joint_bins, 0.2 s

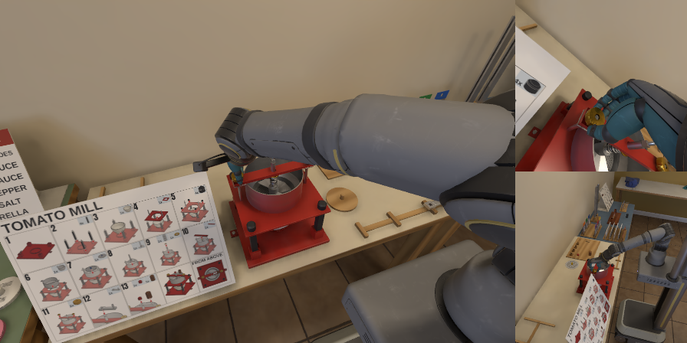R joints -90 40 -58 95 6 36 51, 461 312 1009, 0 2 -100, 99 -15 0, 21, tips 9 22 104, 18 56 105, 3 54 105. Torso joints 589. Base. Camera 40 370 1409, 71 -18 -68, -30 -95 -6

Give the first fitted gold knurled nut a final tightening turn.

128 129 128 127 128 129 129 74 128 127 128 129 129 128 128 129 128 128 128 128 128
